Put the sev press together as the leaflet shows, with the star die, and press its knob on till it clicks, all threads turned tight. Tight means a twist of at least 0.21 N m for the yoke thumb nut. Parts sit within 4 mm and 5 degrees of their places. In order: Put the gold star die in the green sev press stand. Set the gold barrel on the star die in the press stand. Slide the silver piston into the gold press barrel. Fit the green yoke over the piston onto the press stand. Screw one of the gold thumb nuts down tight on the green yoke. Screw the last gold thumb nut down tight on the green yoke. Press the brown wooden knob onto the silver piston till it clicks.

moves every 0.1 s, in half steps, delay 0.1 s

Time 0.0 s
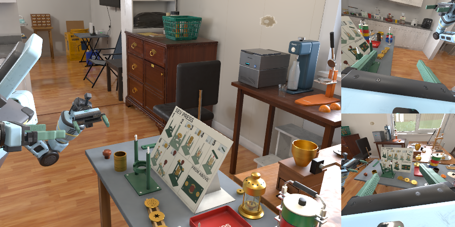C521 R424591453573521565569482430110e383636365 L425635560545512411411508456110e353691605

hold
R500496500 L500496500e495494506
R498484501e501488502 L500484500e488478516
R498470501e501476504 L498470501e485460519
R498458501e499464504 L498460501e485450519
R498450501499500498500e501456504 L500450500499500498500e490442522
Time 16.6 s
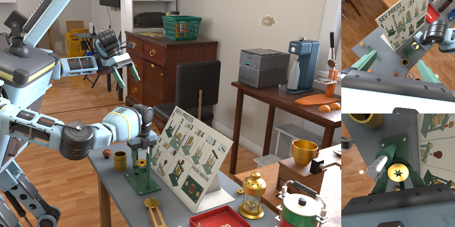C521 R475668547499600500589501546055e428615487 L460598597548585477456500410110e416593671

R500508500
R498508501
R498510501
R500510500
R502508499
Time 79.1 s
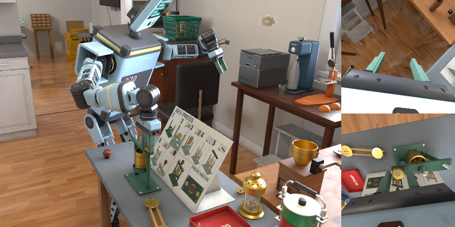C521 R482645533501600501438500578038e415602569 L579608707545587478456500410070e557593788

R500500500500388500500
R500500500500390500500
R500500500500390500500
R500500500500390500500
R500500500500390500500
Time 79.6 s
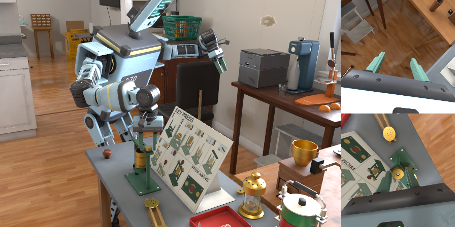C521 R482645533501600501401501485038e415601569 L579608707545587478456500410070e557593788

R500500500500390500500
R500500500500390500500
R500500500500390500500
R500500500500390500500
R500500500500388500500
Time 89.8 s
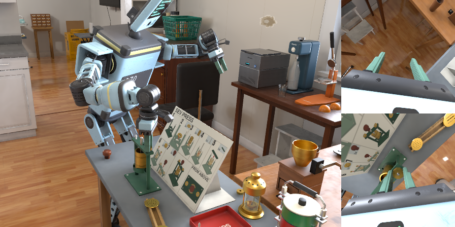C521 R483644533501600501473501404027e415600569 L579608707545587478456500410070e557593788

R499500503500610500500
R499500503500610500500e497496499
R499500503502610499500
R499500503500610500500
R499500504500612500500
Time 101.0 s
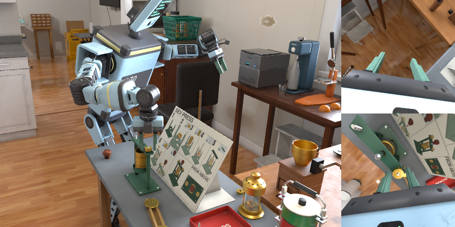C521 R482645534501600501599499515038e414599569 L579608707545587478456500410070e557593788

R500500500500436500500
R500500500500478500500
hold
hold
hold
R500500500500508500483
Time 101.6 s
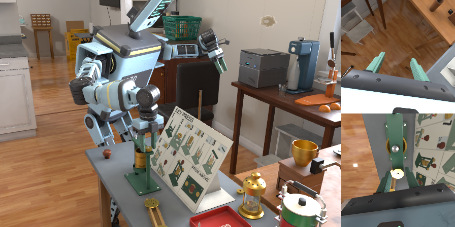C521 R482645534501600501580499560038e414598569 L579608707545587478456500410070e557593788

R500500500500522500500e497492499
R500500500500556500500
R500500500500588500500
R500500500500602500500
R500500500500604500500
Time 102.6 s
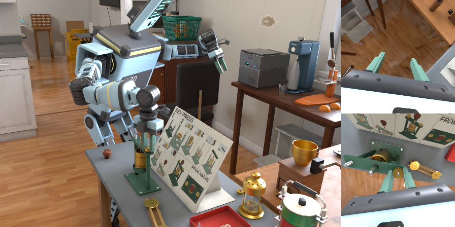C521 R483645533501600501573500432027e414599569 L579608707545587478456500410070e557593788

R498500501500606500500
R498500501500606500500
R498500501500604500500
R499500503500604500500
R499500503500606500500e498496501
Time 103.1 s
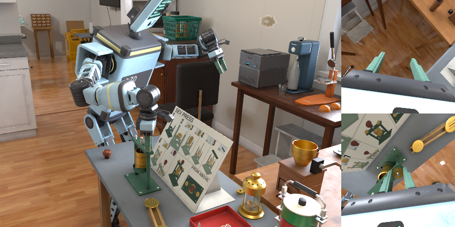C521 R483645533501600501483501401027e414600569 L579608707545587478456500410070e557593788

R499500503500606500500
R499500503500606500500
R499500503500606500500
R499500503500604500500
R499500503500604500500
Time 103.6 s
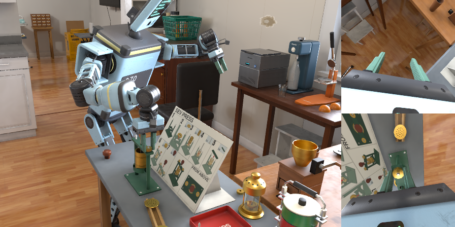C521 R482645533501600501408501462027e415600569 L579608707545587478456500410070e557593788

R499500503500600500500
R499500503500572500500
R501500504500540500500
R501500504500524500500
R501500502500522500500
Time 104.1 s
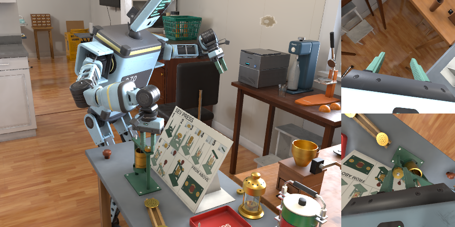C521 R482645533501600501406501534027e415601569 L579608707545587478456500410070e557593788

R501500502500522500500
R501500502500522500500
R501500502500516500500
R501500502500510500500
R501500502500510500500
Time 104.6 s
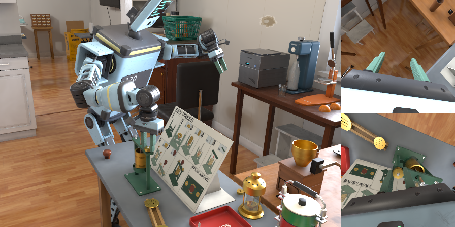C521 R482645533501600501414501551027e415602569 L579608707545587478456500410070e557593788

R501500502500510500500
R500500500500496500500
hold
hold
hold
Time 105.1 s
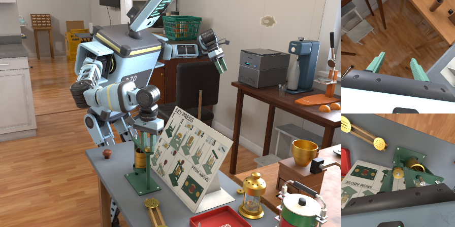C521 R482645533501600501416501554027e415602569 L579608707545587478456500410070e557593788

hold
R500500500500512500500
R500500500500524500500
R500500500500520500500
hold
hold
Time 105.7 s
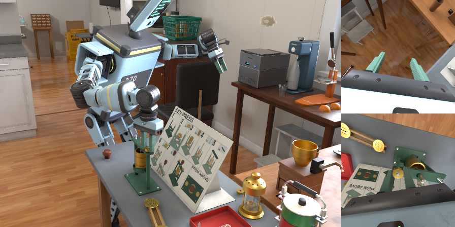C521 R482645533501600501421500562027e415602569 L579608707545587478456500410070e557593788

hold
hold
R500500500500502500540
R500500500500502500540
R500500500500502500536
hold
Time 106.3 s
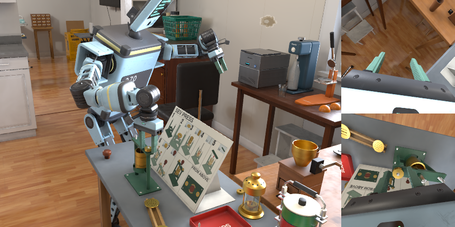C521 R482645533501600501422500562055e415602569 L579608707545587478456500410070e557593788

hold
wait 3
R500492500
R500480500
R500466500
R500450500
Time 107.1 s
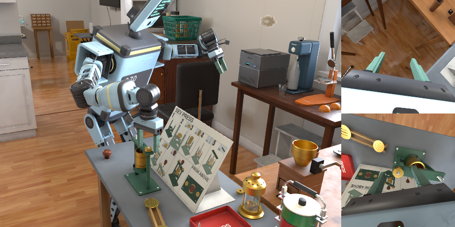C521 R482643533501600501422500563070e415601569 L579608707545587478456500410070e557593788

R505438509497496499500
R510430526495488497500
R517430547488474495500
R526434571479456492500
R532444589474442489500
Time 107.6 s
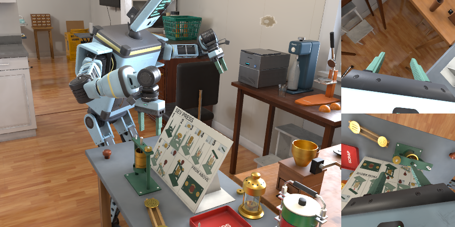C521 R484626539503600496416505554070e415596569 L579608707545587478456500410070e557593788

R535452598471436488500
R538460601469432487500
R540466603469430487500
R540470603471434488500
R538474601476442489500e517492501
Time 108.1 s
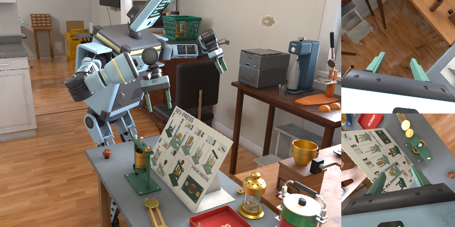C521 R494613565524594474403523493070e411594568 L579608707545587478456500410070e557593788

R532478591481454491500
R525484574487470493500
R518492551494482495500
R510494532497492499500
R505496517
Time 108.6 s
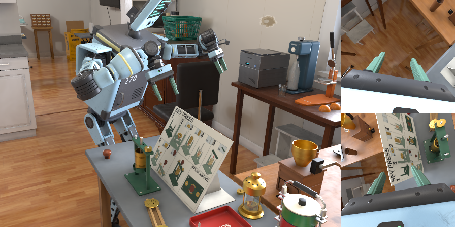C521 R501608587541587471415525454070e418593569 L579608707545587478456500410070e557593788

hold
R500500500
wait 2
B500501499
B500502496
B500504493
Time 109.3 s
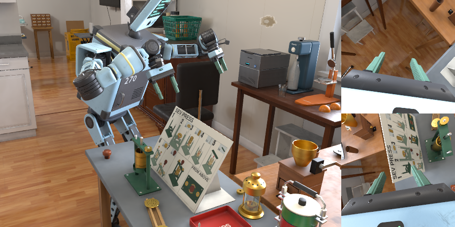C521 R502608590541587471415525453070e420593569 L579608707545587478456500410070e557593788

B500507489
B500509485
B500512481
B500514477
B501516473
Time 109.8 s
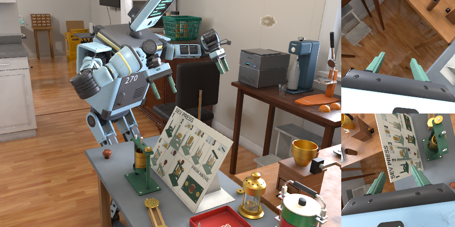C521 R498608590540587470413525458070e415593573 L581608703544587476452500412070e563593786

B501518470
B501520466
B501522463
B501524460
B501526457
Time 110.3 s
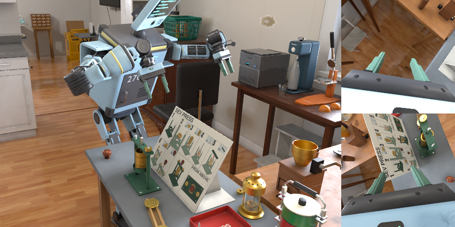C521 R489608591536587465409525468070e405593585 L586608694540587471442500419070e577593777

B501527454
B501529451
B501531449
B502532446
B502533444
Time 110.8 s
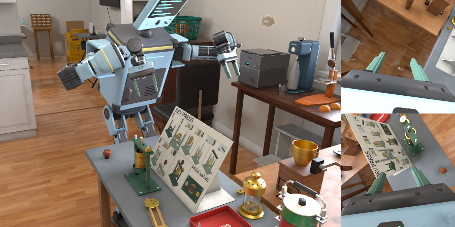C521 R477608595529586459404525485070e392593604 L590608679535587464428500431070e596593763

B502535442
B502536440
B502537438
B502537437
B502538436
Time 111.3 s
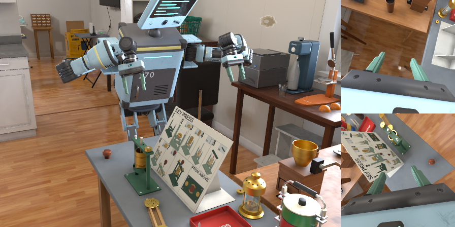C521 R462608603519586454403525507070e382593630 L591608659526587457414500449070e616593739

B502539435
B503539434
B503540433
B502540433
B502539434
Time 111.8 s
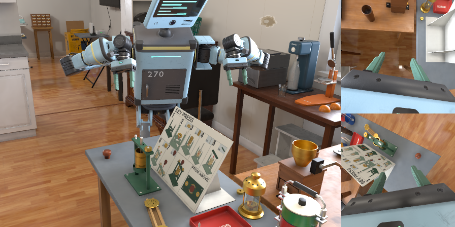C521 R448608615507586450408525531070e377593662 L587608637514587452404500472070e631593709

B503539434
B503540434
B502539434
B502538436
B502538437
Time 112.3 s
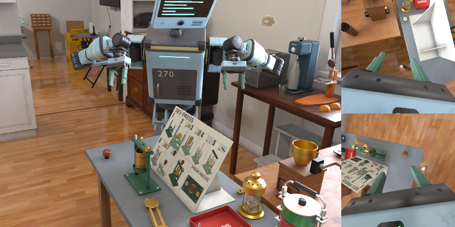C521 R438608631494586450419525553070e381593694 L578608617502587450400500497070e639593675

B502537438
B502536440
B502535442
B502534443
B502532445
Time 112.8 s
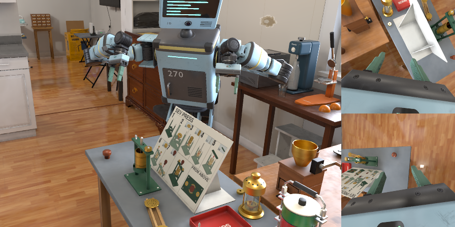C521 R432608647483586453434525571070e392593722 L565608601490587451402500520070e638593643

B502531448
B501530451
B501528453
B501526456
B501524459
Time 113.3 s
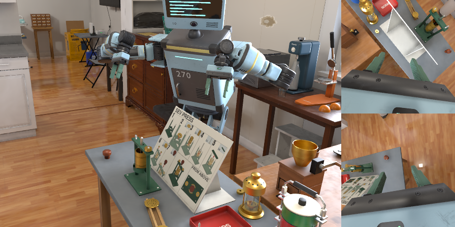C521 R430608661474586457449525582070e405593743 L552608590480587454408500539070e631593617

B501522462
B501521465
B500519469
B500516473
B500514476
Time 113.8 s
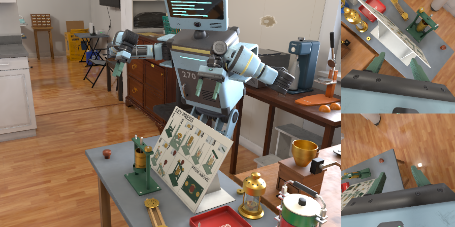C521 R430608672468587462461525589070e417593756 L541608584474587457414500552070e623593600

B500512480
B500510484
B501508488
B500505491
B500502495
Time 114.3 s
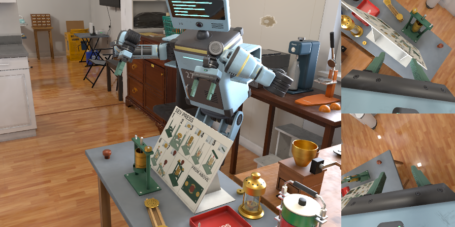C521 R431608677465586464468525591070e424593762 L535608582471587459418500558070e618593591

hold
hold
hold
hold
hold
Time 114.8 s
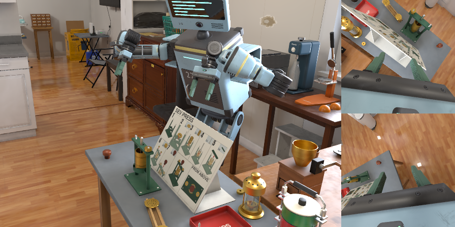C521 R431608678465587464468525592070e425593763 L534608582471587460419500558070e618593590

hold
L508510500502498499484
L520524498504494501500
L537544491509486503500
L553564482514478504500
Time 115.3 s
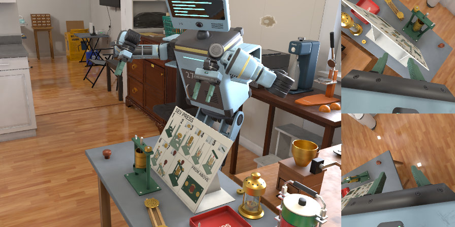C521 R431608678465587464468525592070e425593763 L537612581472588461417498556054e620593591

L564578470521468506500
L567584458525458507500
L566586448526452504500
L562586443528448504500
L558586438530444501500
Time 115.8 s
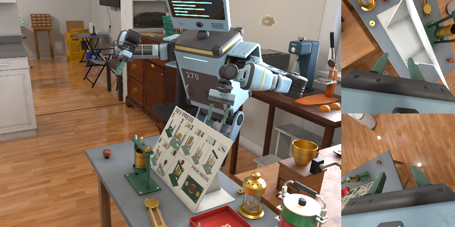C521 R431608678465587464468525592070e425593763 L554634571480594471403485520054e638596598

L553584433527442500500
L548584431527442498500
L543586430524442497500e478518490
L539586429521446494500
L533584429519450492500
